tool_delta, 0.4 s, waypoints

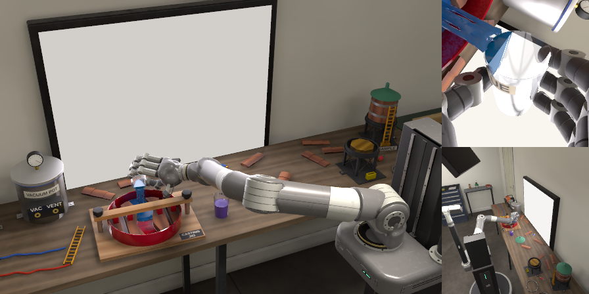R -297 1078 1602, -93 25 28, -33 -91 -27, 49, tips 0 -37 176, 30 33 178, 0 35 178, -30 34 178. Base. Camera 1226, 0 51 86, 100 -1 0

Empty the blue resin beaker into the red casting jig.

R508510497495500468485t500509499i500497500m500494499r500496499 B500500500
